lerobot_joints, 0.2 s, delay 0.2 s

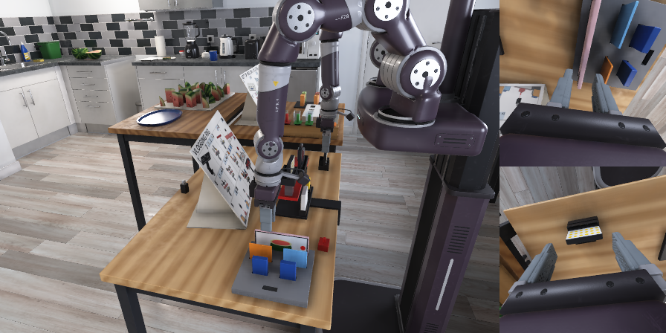R joints 31 19 72 95 0 -6 -31, 246 -302 102, 0 0 -100, 1 100 0, 91. L joints 18 36 47 91 1 5 -19, 363 287 107, 1 0 -100, 0 100 0, 34. Torso joints 801. Base. Camera 205 971 607, 26 -86 -43, -96 -27 -3
{"right_j1.pos": 31.4, "right_j2.pos": 18.6, "right_j3.pos": 72.0, "right_j4.pos": 95.2, "right_j5.pos": 0.1, "right_j6.pos": -6.0, "right_j7.pos": -31.2, "right_grip.pos": 97, "left_j1.pos": 18.2, "left_j2.pos": 35.9, "left_j3.pos": 47.4, "left_j4.pos": 91.5, "left_j5.pos": 1.2, "left_j6.pos": 4.6, "left_j7.pos": -19.2, "left_grip.pos": 36, "t1.pos": 801.0, "forward.pos": 0.0, "left.pos": 0.0, "turn_left.pos": 0.0}

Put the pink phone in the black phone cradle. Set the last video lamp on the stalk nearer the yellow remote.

{"right_j1.pos": 30.8, "right_j2.pos": 26.0, "right_j3.pos": 73.4, "right_j4.pos": 88.8, "right_j5.pos": 0.2, "right_j6.pos": -8.3, "right_j7.pos": -30.6, "right_grip.pos": 97, "left_j1.pos": 18.2, "left_j2.pos": 42.0, "left_j3.pos": 48.0, "left_j4.pos": 86.7, "left_j5.pos": 1.7, "left_j6.pos": 2.6, "left_j7.pos": -19.7, "left_grip.pos": 36, "t1.pos": 801.0, "forward.pos": 0.1, "left.pos": 0.0, "turn_left.pos": 0.0}
